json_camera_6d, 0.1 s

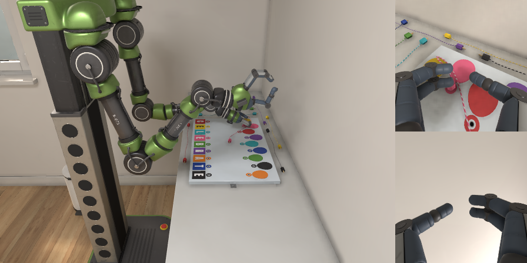R 245 -155 906, 89 -38 -24, -45 -78 -43, 25, tips 0 -22 130, 12 20 131, -12 20 131. L 272 -55 1524, 78 20 60, 45 49 -75, 24, tips 0 22 130, 12 -21 131, -12 -18 127. Base. Camera 1629, -3 -87 -50
{"right": {"position": [0.245, -0.155, 0.906], "rotation": [0.023, -0.496, 0.868, -0.454, -0.779, -0.433], "gripper": 0.025, "thumb": [0.000, -0.022, 0.130], "index": [0.012, 0.020, 0.131], "middle": [-0.012, 0.020, 0.131]}, "left": {"position": [0.272, -0.055, 1.524], "rotation": [0.443, -0.847, -0.293, 0.448, 0.493, -0.746], "gripper": 0.024, "thumb": [0.000, 0.022, 0.130], "index": [0.012, -0.021, 0.131], "middle": [-0.012, -0.018, 0.127]}, "base": [0.000, 0.000, 0.000]}

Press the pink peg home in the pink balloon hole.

{"right": {"position": [0.247, -0.154, 0.907], "rotation": [0.023, -0.495, 0.868, -0.452, -0.780, -0.433], "gripper": 0.025, "thumb": [0.000, -0.021, 0.130], "index": [0.012, 0.020, 0.131], "middle": [-0.012, 0.020, 0.131]}, "left": {"position": [0.270, -0.044, 1.534], "rotation": [0.453, -0.845, -0.284, 0.446, 0.491, -0.748], "gripper": 0.025, "thumb": [0.000, 0.022, 0.130], "index": [0.012, -0.020, 0.131], "middle": [-0.012, -0.021, 0.132]}, "base": [0.000, 0.000, 0.000]}
